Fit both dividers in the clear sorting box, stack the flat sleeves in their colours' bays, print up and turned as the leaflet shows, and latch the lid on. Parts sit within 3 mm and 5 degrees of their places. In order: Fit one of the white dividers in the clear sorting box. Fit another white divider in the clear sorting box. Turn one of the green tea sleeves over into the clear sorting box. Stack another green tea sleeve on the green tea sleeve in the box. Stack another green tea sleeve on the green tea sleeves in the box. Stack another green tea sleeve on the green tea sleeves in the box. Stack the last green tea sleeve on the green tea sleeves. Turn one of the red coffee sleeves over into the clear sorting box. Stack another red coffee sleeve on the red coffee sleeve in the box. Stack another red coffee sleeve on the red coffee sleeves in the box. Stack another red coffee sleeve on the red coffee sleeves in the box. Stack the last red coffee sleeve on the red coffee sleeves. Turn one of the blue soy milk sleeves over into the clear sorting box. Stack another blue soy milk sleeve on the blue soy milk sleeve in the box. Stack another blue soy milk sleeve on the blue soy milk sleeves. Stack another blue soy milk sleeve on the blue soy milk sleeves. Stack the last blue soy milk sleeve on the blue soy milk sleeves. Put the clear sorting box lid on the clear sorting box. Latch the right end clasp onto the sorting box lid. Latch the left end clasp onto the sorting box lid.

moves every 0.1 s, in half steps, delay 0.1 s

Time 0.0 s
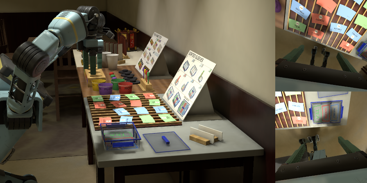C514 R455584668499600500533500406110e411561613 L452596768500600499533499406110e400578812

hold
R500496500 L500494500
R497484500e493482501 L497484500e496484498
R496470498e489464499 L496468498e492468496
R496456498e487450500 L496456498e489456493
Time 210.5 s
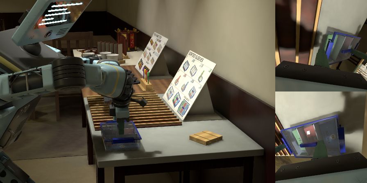C514 R484642651497597524515524404000e450566574 L479644695509586450515449415000e444601794

L503492490515500503500
R498514504 L504496489511500501500
R498514507 L504498486
R497514512 L505498483
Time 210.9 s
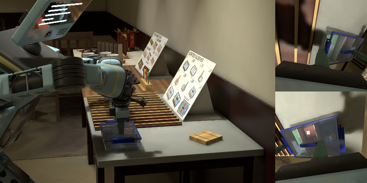C514 R484642651497597523515524404000e450566574 L479642694507591459516458411000e450600789

R497514515 L503500482
R497514518 L505502481
R495514517 L505502481
L505502481
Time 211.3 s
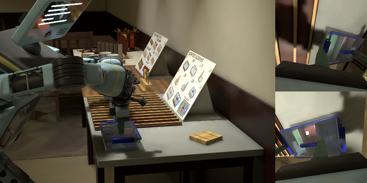C514 R484642652497598522515522404000e450565575 L479642693507592460517460410000e452600787

hold
hold
hold
hold
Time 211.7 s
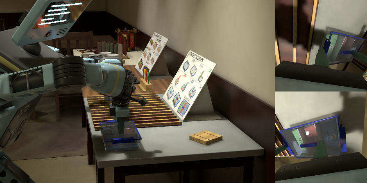C514 R484642652497598522515522404000e450565575 L479642693507592461517460410000e452600787

hold
R497514505 L503502490
R499514498 L500502500
R498510497 L499502506
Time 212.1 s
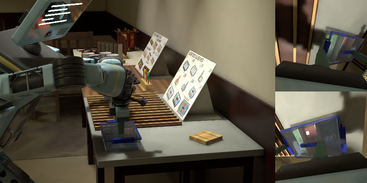C514 R484642652497597523515523404000e450565575 L479642693507591460516459410000e452600787

R498502497 L499500511497500500540
R499484498 L498488517500500500500
R499464493501500502540 L495472519503500500500e490478513
R505450465504500499500 L493454526506500501500
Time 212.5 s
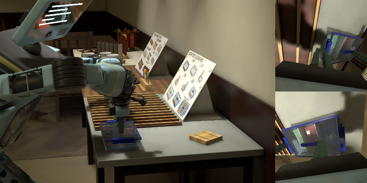C514 R484640651496597524516524404000e450566574 L479640695507591459516458411020e450600790

R511452430507500499500e467486439 L491442533508500501500
R514458402508500501500e457494424 L491438533510500503500
R516464392510498503500e455508421 L494444531507500502500
R516470398510498503500e455514428 L496456524506500501500
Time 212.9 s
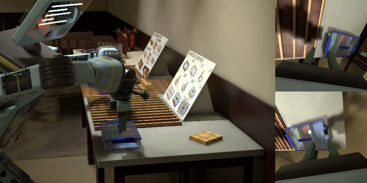C514 R487630636496596529515529406040e443563562 L477628702506593464516464408040e447593792

R513476413507500502500e461510444 L495472517504500502500
R510482438504500502500 L498488507
R507488461 L501496504
R502496480501500502500
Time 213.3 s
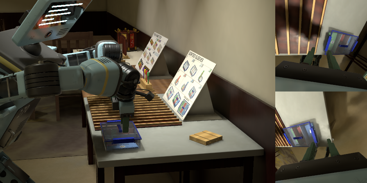C514 R489625619495594534516534407040e435565550 L476623705506594466517465408040e446590793

hold
hold
hold
hold
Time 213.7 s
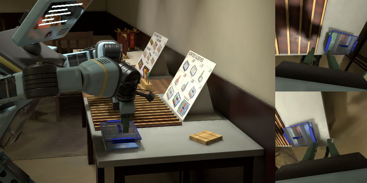C514 R489625617494594534515534407040e434566549 L476623705506594466517465408040e446590793

hold
hold
hold
hold
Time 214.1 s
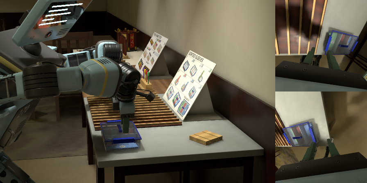C514 R489625617494594534515534407040e434566549 L476623705506594466517466408040e446590793

hold
hold
hold
hold
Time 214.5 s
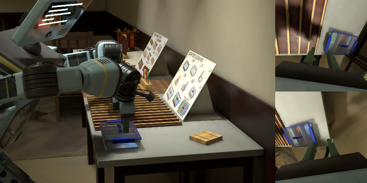C514 R489625617494594534515534407040e434566549 L476623705506594466517466408040e446590793

done
